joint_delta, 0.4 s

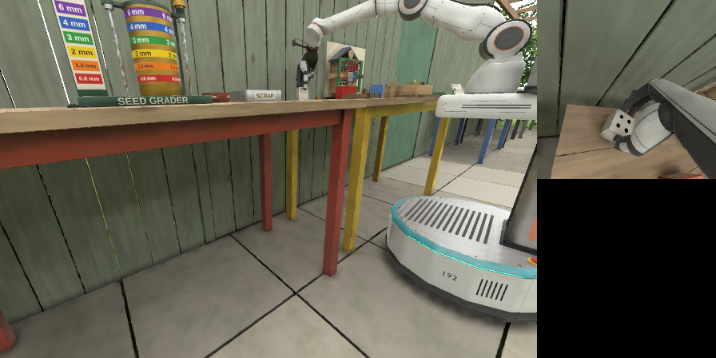R joints -14 54 46 -51 68 42, 882 124 875, 0 1 -100, 82 -57 0, 57, tips 22 27 177, 34 105 178, 9 105 178, -14 57 93, -30 55 84. Torso joints 399. Base. Camera -35 1263 807, 69 -64 -33, -68 -73 -2

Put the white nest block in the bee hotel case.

R500500500500500500482t502528494i499487498m500487496r500500496l501500496
